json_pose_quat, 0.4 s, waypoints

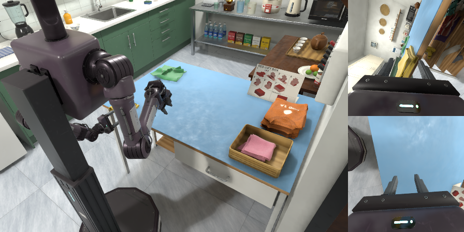R 445 -155 936, 40 0 -91, 91 -1 40, 46. L 349 172 830, 100 -9 0, -3 -28 -96, 69. Base. Camera -403 -780 1739, 64 44 -63, 53 -85 -6
{"right": {"position": [0.445, -0.155, 0.936], "rotation": [0.146, 0.694, 0.689, 0.146], "gripper": 0.046}, "left": {"position": [0.349, 0.172, 0.830], "rotation": [0.398, -0.545, 0.451, -0.584], "gripper": 0.069}, "base": [0.000, 0.000, 0.000]}

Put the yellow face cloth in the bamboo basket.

{"right": {"rotation": [0.146, 0.694, 0.690, 0.146]}, "left": {"position": [0.360, 0.199, 0.818], "rotation": [0.468, -0.493, 0.506, -0.531]}}
